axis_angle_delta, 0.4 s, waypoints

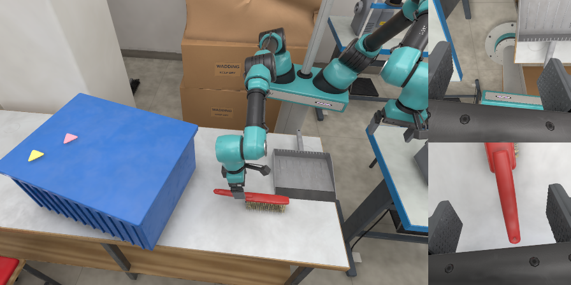R 843 -180 887, -4 25 -97, 98 18 0, 94. L 651 237 1093, 0 0 -100, 0 -100 0, 94. Camera 1353 -130 1668, -64 -19 -75, -30 96 1

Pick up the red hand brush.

right position: 0.6 0.7 -7.6; rotation: -0.15 -0.51 0.85 0.1; gripper: 5.6
left position: 0.0 0.0 0.0
